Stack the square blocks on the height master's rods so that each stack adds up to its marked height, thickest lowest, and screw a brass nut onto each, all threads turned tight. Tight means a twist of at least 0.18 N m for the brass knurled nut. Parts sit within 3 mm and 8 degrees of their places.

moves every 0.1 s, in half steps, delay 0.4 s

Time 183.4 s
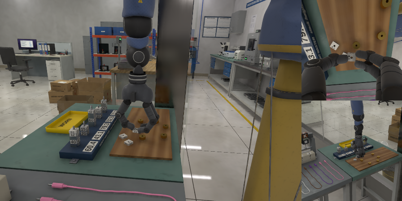C518 R486575408500600500597500474017t500479659i515519660m485519660e501383379

R431470607500488500500
R429472606500488502500
R429474604500488502500
R431478605500488502500
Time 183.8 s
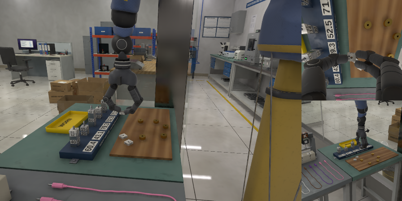C518 R471567430500600500599500483017t500479659i515519660m485519660e500384380

R438484595500490502500
R447488580500490502500
R463496555
R479502532500496502500
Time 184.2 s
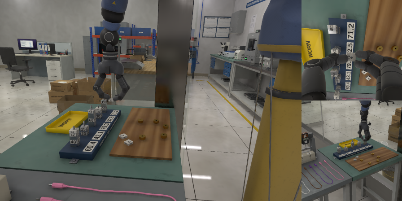C518 R455561453501600500600500492017t500479659i515519660m485518660e496394384

R493502513
hold
hold
hold
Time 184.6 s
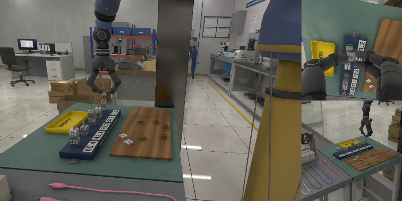C518 R445560468501600500600499498017t500479659i515518660m485518660e493409390

hold
hold
hold
R502496496
